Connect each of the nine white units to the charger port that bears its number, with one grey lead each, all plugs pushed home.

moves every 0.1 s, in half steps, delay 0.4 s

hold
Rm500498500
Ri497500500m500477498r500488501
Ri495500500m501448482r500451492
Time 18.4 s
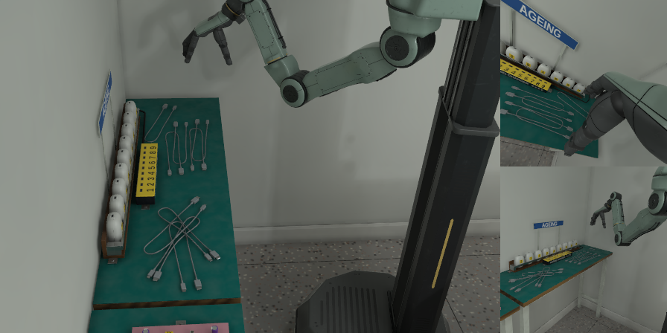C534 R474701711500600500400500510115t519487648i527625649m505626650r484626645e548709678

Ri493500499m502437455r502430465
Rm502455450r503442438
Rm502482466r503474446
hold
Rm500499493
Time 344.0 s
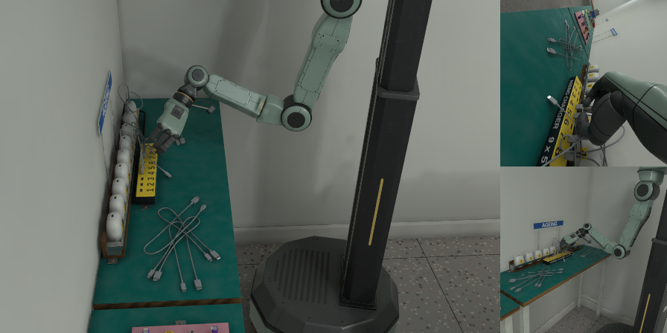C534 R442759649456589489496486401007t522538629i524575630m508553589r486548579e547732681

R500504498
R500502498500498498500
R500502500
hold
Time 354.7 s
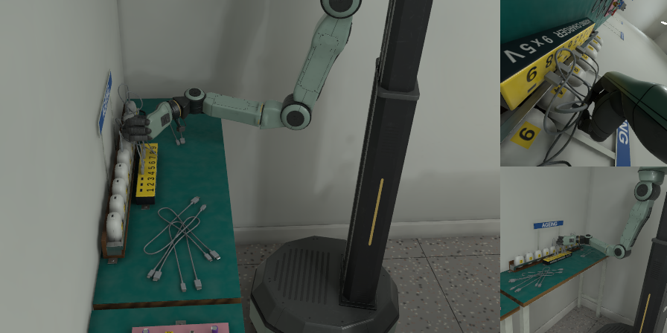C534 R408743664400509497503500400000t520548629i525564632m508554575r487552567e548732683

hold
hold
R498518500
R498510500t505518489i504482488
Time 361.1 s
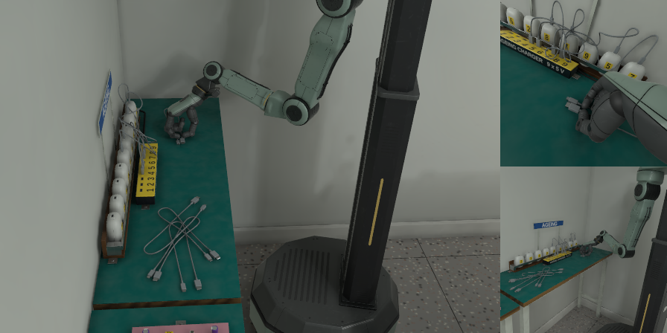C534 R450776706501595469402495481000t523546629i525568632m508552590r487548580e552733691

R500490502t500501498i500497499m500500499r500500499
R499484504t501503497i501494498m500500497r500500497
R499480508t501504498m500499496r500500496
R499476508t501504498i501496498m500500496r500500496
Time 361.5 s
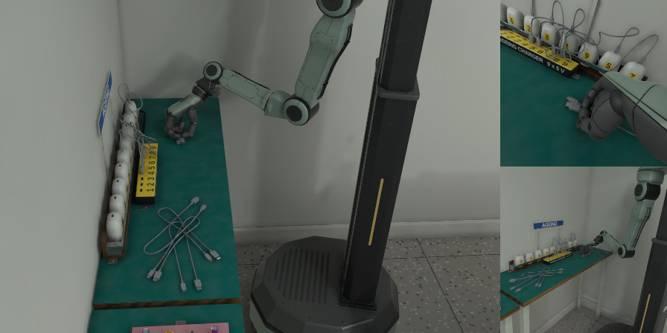C534 R451776706501595469402495481000t523550629i525569630m508552590r487548580e552733691

R499478506t500505498i500496498m500500496r500500497
R501486506t500501500i500499500m500500496r500500497
R501492504m500500496r500500497
Rt500500499i501500500m500501497r500501498
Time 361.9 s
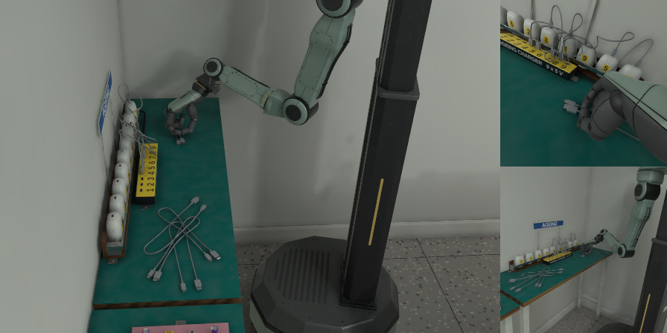C534 R450772708501595469402495481000t523551628i525566630m508552586r487549576e551732691

R498498500t500500499i500499499m500501499
Rm500500501r500501500
Rt500501500
R502502500t500502500m500500501r500500501
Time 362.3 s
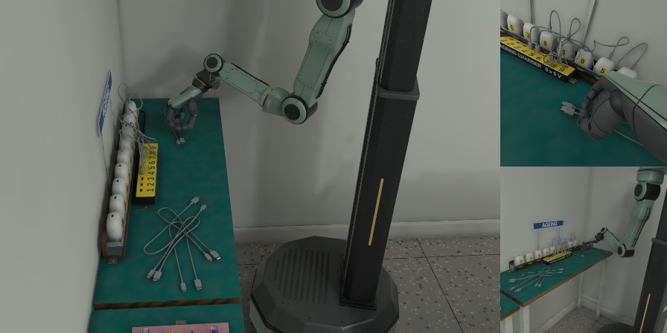C534 R450769708501595469402495481000t523550628i525566630m508552581r487549572e551732692

R501512496
R501522492
R501526490
R501526490
R501516494t500498500i500501500m500500502r500500502
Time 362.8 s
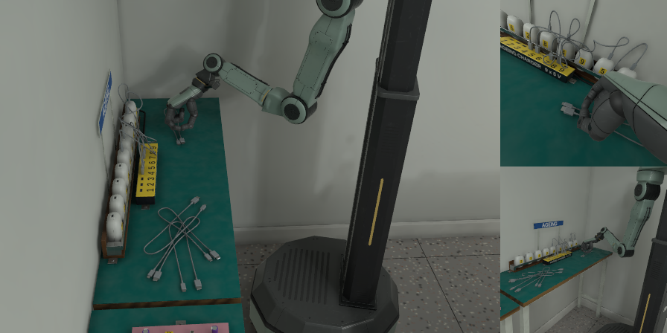C534 R450770708501595469402495481000t522550628i525566630m508552582r487550573e551732692

Rt500493500i499504500m500499504r500499505
R500500500t500490501i499507501m500498505r500499506
Rm500499504
Rt500495500m500500503
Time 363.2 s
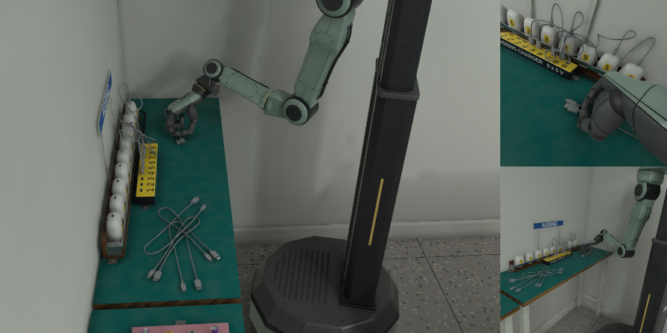C534 R451775706501595469402495481000t522550628i525567630m508553582r487550573e552733691

Rt500498500i500501500
Rm500501502
R500498500
R501486504
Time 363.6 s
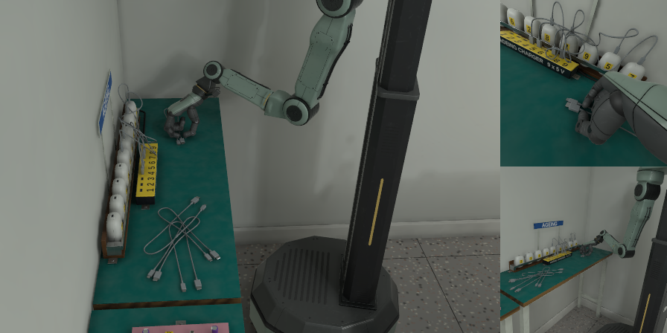C534 R451776706501595469402495481002t522541629i524573631m508551587r487548579e552733691

R499474508
R499472510
R499478510
R499484506
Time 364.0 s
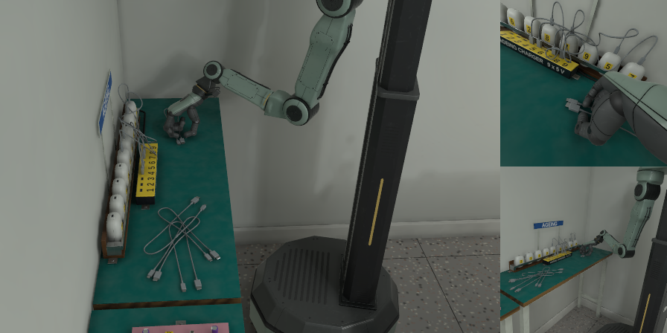C534 R451775706501595469402495481004t522539629i524574631m508552589r487549579e552733691

R499490504
R500496502
hold
hold
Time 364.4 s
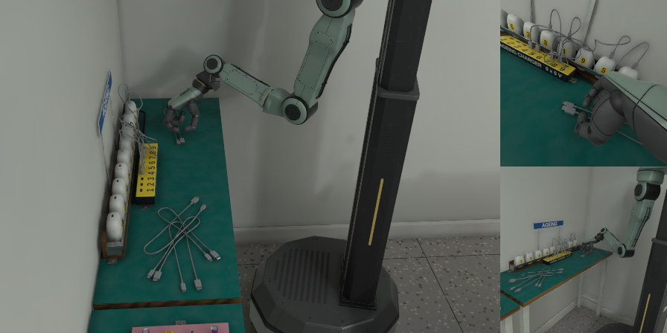C534 R450770708501595469402495481004t522539629i524574631m508552590r487549579e551732692

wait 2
R497504496496494499500
R495508493492488499500
R495516493494488499500
R497522494496492499500
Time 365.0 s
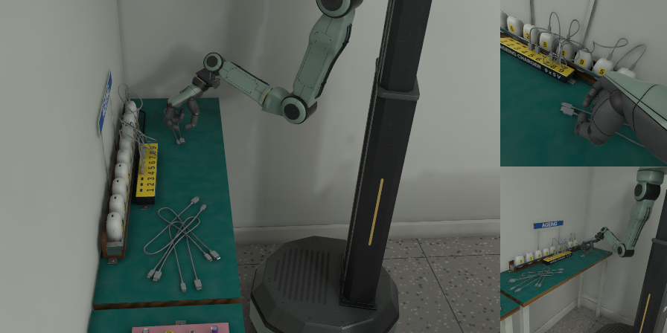C534 R450769709501595469402495481004t522539629i524574631m508552590r487549579e550732692

R499524494
R499522494498498500500
R501518494
R501512496
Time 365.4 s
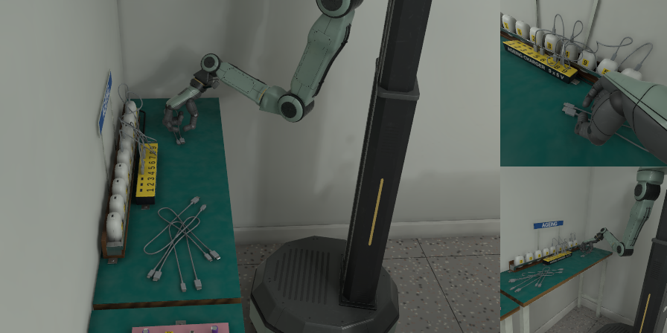C534 R450771707504594465404495474004t522539629i524574631m508552590r487549579e547731694

hold
hold
Rt500502500i500498500
Rt500505500i500495500
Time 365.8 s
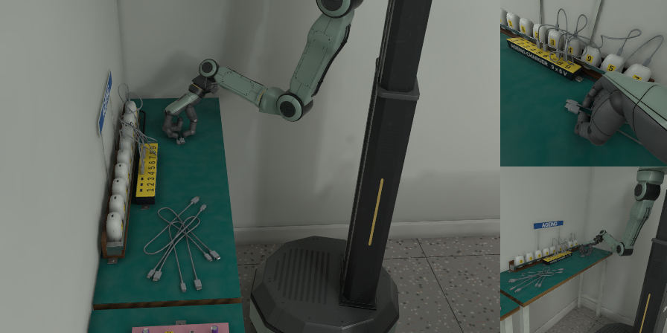C534 R450776706505593464404495473004t522539629i524574631m508552590r487549579e547731694

hold
Rt500504500i501495500
Rt500503500i501495500
Rt500503500i501495500
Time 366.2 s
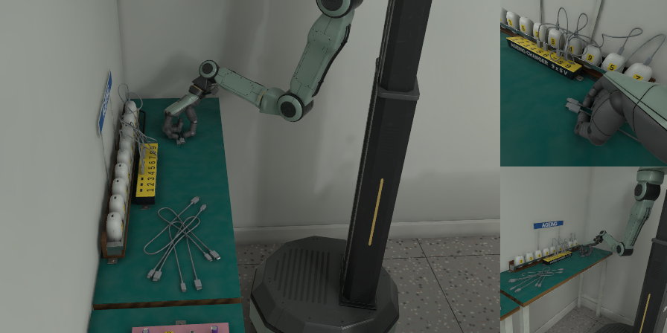C534 R450776706505593464404495473001t522541629i524572631m508552590r487549579e547731694

Rt500503500i500495500
Rt500504500i500500499
Rt500504500
R500498502t500501499i500497499
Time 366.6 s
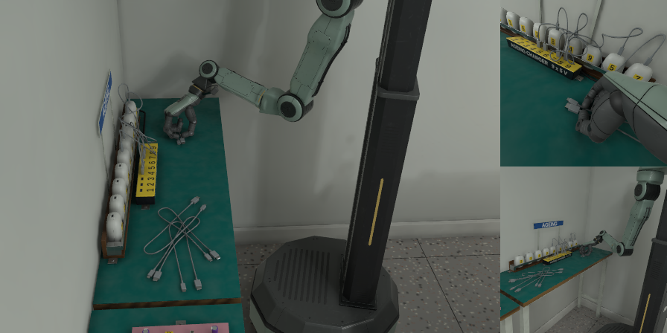C534 R450776706505593464404495473000t522546629i525567631m508552590r487549579e547731694

R498492502t501502498i501494499m500500498r500500498
R499484506i501494498m500500496r500500497
R499478508t501504497i501494497r500500496
R499476508m500500496r500500496
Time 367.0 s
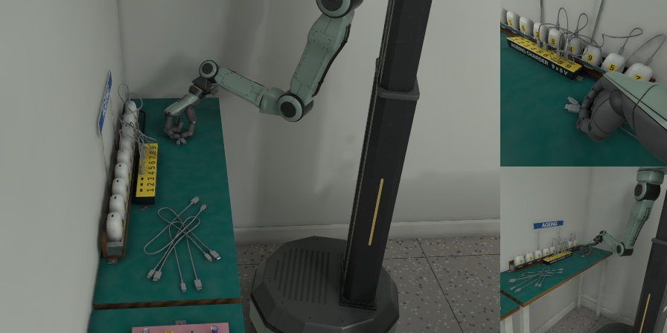C534 R450776706505593464404495473000t522549629i525567631m508552590r487549579e547731694

R497478508t500506497i501494497m500500496r500500497
R497486506m500500496r500501497
R499492504t501507496i502493496m500500496r500501497
hold
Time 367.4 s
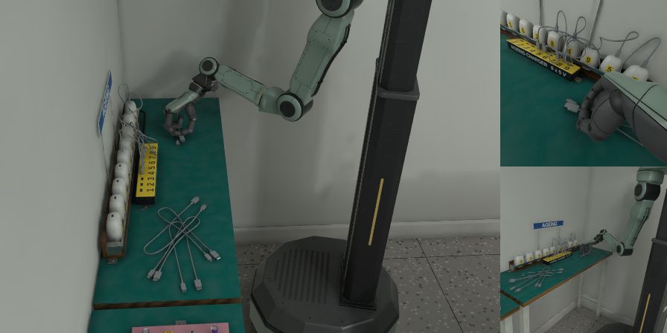C534 R450772707505593464404495473000t522547629i525565631m508552586r487549576e547731695

R500498500t501508496i501492496m500501497r500501497
Rt501509495i501491495m500501497
hold
Rm500501498r500501498
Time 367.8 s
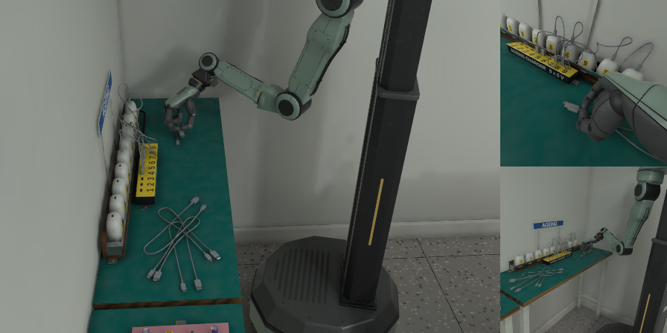C534 R449770708505593464404495473000t522547629i526564631m508552581r487550572e546731696

hold
R500496498502498502500
R499488496505494509500
R497476492511490519500
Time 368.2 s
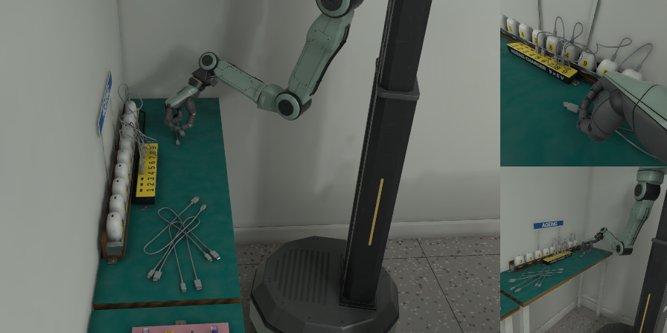C534 R449769708505593464404495473000t522547629i526564631m508553577r487550569e546731696

R492464485518482532500
R487458476524476541500
R482458472526474543500
R480462470526474543500
